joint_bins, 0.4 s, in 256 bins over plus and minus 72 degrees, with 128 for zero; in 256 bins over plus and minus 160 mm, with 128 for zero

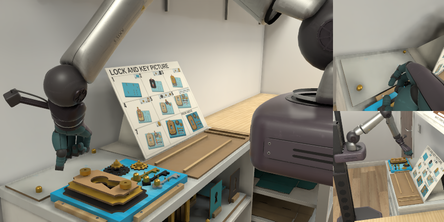R joints -3 58 31 96 89 -56 -36, 579 138 63, 10 8 -99, 64 -77 0, 10, tips 18 29 106, 18 65 108, 6 44 74, -10 40 66, -22 39 59. Torso joints 791. Base. Camera 7 582 346, 53 -82 -22, -84 -55 0

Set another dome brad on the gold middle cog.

123 140 126 113 126 128 127 29 128 128 128 128 128 128 128 128 128 128 128 128 128 128 128 128 128 128 128
